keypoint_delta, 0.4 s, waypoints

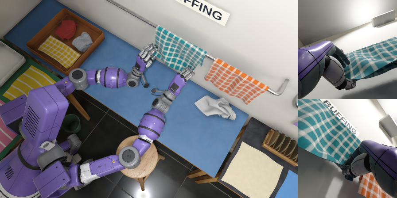R 207 1046 548, 69 17 70, 12 -99 12, 0, tips 16 44 125, 22 52 126, 4 47 126, -12 47 121. L 48 1032 650, 73 -34 60, 26 94 22, 43, tips 15 -16 124, 21 -75 126, 4 -74 125, -13 -72 121. Base. Camera 2126, 1 93 35, 100 -1 0

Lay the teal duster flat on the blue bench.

Rt504537478i496477488m502488493r500501500 L500502500496487497503514504t500493500i500508500m500508500r500506500 B500500500
